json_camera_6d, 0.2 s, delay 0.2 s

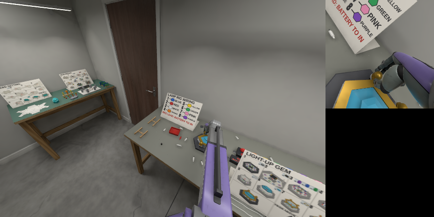R 401 223 1017, -1 82 57, 23 -55 80, 17, tips 14 32 121, 25 63 123, 6 64 122, -8 29 69, -16 31 59. Base. Camera 1703, 0 -82 -57
{"arm": {"position": [0.401, 0.223, 1.017], "rotation": [-0.973, -0.140, 0.186, 0.232, -0.550, 0.802], "gripper": 0.017, "thumb": [0.014, 0.032, 0.121], "index": [0.025, 0.063, 0.123], "middle": [0.006, 0.064, 0.122], "ring": [-0.008, 0.029, 0.069], "little": [-0.016, 0.031, 0.059]}, "base": [0.000, 0.000, 0.000]}

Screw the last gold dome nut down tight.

{"arm": {"position": [0.399, 0.223, 1.018], "rotation": [-0.433, -0.521, 0.735, 0.901, -0.248, 0.355], "gripper": 0.002, "thumb": [0.018, 0.047, 0.116], "index": [0.023, 0.055, 0.121], "middle": [0.006, 0.056, 0.120], "ring": [-0.008, 0.028, 0.063], "little": [-0.016, 0.031, 0.057]}, "base": [0.000, 0.000, 0.000]}
